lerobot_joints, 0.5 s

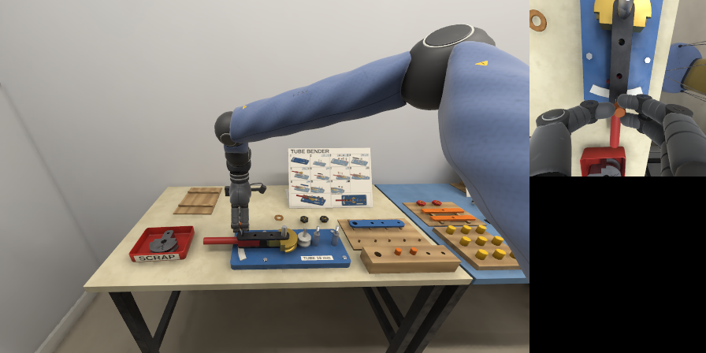R joints 118 -4 -109 93 -68 30 -9, 655 243 118, -5 -2 -100, -96 -28 6, 5, tips 0 -15 159, 15 9 160, -15 15 161. Torso joints 588. Base. Camera 145 23 585, 86 23 -45, 26 -97 0
{"j1.pos": 118.4, "j2.pos": -4.1, "j3.pos": -109.2, "j4.pos": 93.1, "j5.pos": -67.8, "j6.pos": 30.1, "j7.pos": -8.8, "grip.pos": 3, "thumb_x.pos": 0.0, "thumb_y.pos": -15.5, "thumb_z.pos": 158.6, "index_x.pos": 15.2, "index_y.pos": 8.7, "index_z.pos": 159.9, "middle_x.pos": -15.2, "middle_y.pos": 14.7, "middle_z.pos": 160.6, "t1.pos": 588.2, "forward.pos": 0.0, "left.pos": 0.0, "turn_left.pos": 0.0}

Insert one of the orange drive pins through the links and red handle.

{"j1.pos": 117.4, "j2.pos": -4.2, "j3.pos": -109.7, "j4.pos": 93.2, "j5.pos": -67.4, "j6.pos": 29.0, "j7.pos": -8.6, "grip.pos": 0, "thumb_x.pos": 0.0, "thumb_y.pos": -11.5, "thumb_z.pos": 155.6, "index_x.pos": 15.2, "index_y.pos": 7.7, "index_z.pos": 159.9, "middle_x.pos": -15.2, "middle_y.pos": 7.7, "middle_z.pos": 156.6, "t1.pos": 588.2, "forward.pos": 0.0, "left.pos": 0.0, "turn_left.pos": 0.0}
